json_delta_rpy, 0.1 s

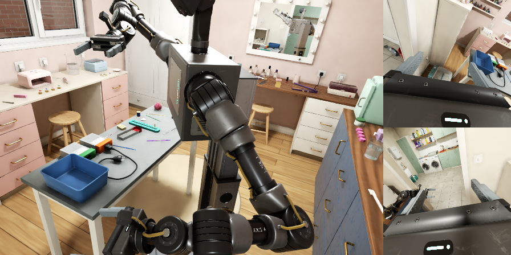R 407 5 634, 45 87 -18, 88 -47 -7, 110. L 393 455 315, 85 -43 -31, -42 -90 9, 110. Base. Camera 295 868 811, -24 -85 -46, -97 23 8

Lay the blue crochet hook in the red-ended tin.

{"left": {"position": {"x": 0.0, "y": 1.1, "z": -0.1}}, "base": {"forward": 0.9, "left": 0.0, "turn_left": -2.2}}
